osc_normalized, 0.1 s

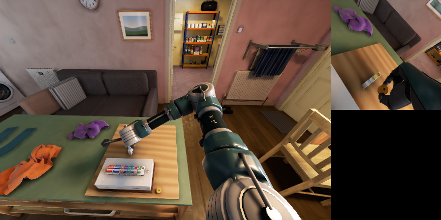R 530 -146 940, 0 0 -100, 95 -32 0, 9, tips 15 30 124, 15 63 125, 7 45 62, -10 42 56, -22 42 51. Base. Camera 121 -59 1491, 61 -49 -63, -63 -78 0

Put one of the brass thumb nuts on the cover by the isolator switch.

[-0.003, 0.146, 0.002, 0.003, -0.005, 0.040, 1.00, 0.000, 0.000, 0.000, 0.000, 0.000, 0.000, 0.000, 0.000, 0.000, 0.000, 0.000, 0.000, 0.000, 0.000, 0.000, 0.000, 0.000, 0.000]
